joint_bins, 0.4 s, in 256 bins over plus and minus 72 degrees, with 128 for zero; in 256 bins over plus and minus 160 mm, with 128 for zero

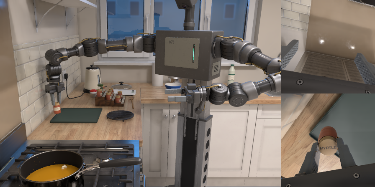R joints 86 53 -105 42 -76 11 -12, 534 -639 1027, 0 0 -100, -100 -3 0, 33. L joints 67 62 -99 124 20 -6 65, 532 154 1209, 60 -80 -3, 80 60 0, 109. Torso joints 899. Base. Camera 1454 673 1496, -78 -57 -26, -59 81 1

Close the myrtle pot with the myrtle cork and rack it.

128 127 127 126 128 129 127 46 128 128 128 128 128 128 128 254 128 128 128 128
